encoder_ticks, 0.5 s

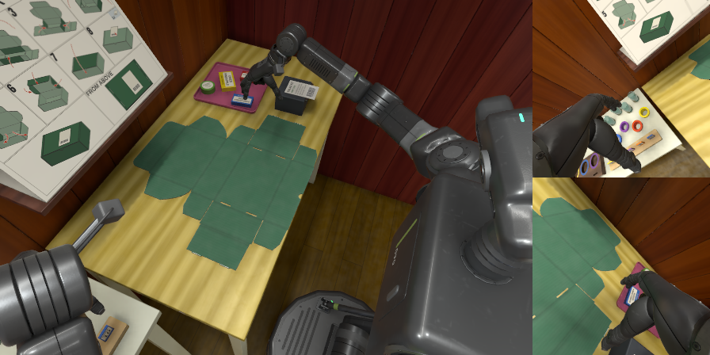R joints 57 53 -26 67 61 -82 -16, 560 -494 144, -14 -6 -99, 97 19 -14, 96, tips 15 -12 123, 24 105 124, 6 106 125, -10 40 66, -22 39 60. L joints 83 42 -42 95 58 -104 35, 544 264 349, 0 0 -100, -100 0 0, 96, tips 15 12 123, 23 -106 124, 6 -106 125, -10 -40 66, -21 -39 60. Torso joints 288. Base. Camera 227 277 852, 21 -54 -81, -91 -41 4
2694,2647,1751,2807,2745,1117,1870,96,15,-12,123,24,105,124,6,106,125,-10,40,66,-22,39,60,2998,2528,1574,3129,2710,863,2441,96,15,12,123,23,-106,124,6,-106,125,-10,-40,66,-21,-39,60,288,0,0,2048

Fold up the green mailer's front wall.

2602,2624,1756,2775,2738,1224,1844,61,15,9,124,24,80,125,6,85,125,-10,40,66,-21,39,60,2912,2453,1514,3196,2639,896,2537,71,15,-2,124,23,-87,125,6,-92,125,-10,-40,66,-21,-39,60,288,0,0,2048
